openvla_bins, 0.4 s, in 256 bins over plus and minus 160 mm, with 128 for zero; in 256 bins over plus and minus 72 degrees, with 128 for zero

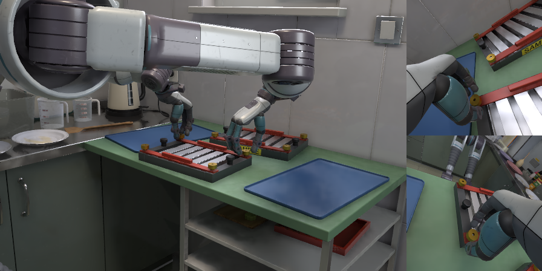R 140 42 1412, -4 96 29, -94 7 -34, 36, tips 21 30 153, 29 86 155, 6 86 155. L -81 -11 1578, -1 97 26, -50 22 -84, 35, tips 21 -30 153, 30 -86 155, 5 -86 154. Base. Camera 477, 2 -96 -27

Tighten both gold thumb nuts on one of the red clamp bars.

127 128 128 130 54 107 77 128 128 128 128 128 128 128 128 128 129 128 128 130 53 106 76 128 128 128 128 128 128 128 128 128 128 128 128
